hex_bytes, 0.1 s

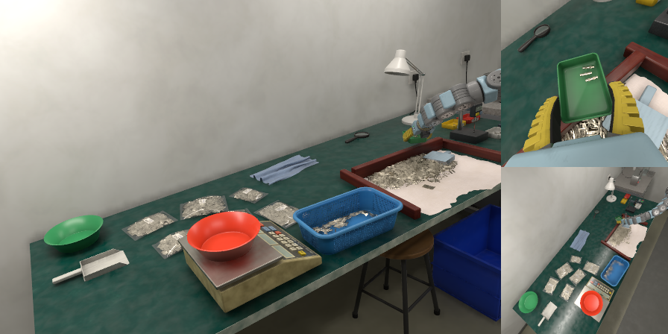R 690 650 1720, 2 69 73, 100 0 -3, 76. Base. Camera 1503, -5 37 93, 99 13 0

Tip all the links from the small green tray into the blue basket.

76178F71E83F8087CF46C800800800
